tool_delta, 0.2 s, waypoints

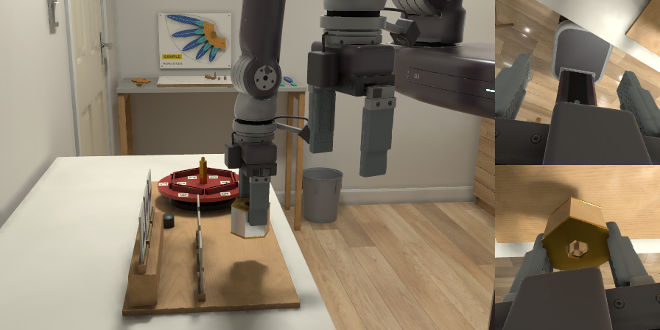R 11 341 892, -1 100 -1, -25 0 97, 57. L 113 171 634, 0 100 0, -41 0 91, 94. Base. Camera 444, 0 28 96, 100 -1 0

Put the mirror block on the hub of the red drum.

R502541455501504494490 L500500500500500500500 B500500500
